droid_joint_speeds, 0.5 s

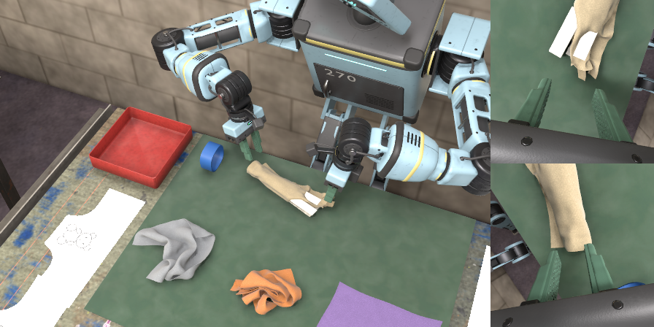R joints 100 56 -68 128 88 -85 -3, 417 -184 930, 7 28 -96, 96 -29 -1, 30. L joints 109 28 -72 106 89 -96 -13, 469 66 956, -1 -17 -99, -100 0 1, 51. Torso joints 392. Base. Camera 1405 322 2158, -58 -31 -75, -44 90 -3

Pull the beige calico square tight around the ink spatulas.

[0.01, -0.02, -0.02, 0.01, -0.02, -0.05, 0.05, 0.75, 0.00, 0.00, 0.00, 0.00, 0.00, 0.00, 0.00, 0.54, 0.000, 0.000, 0.000, 0.000]
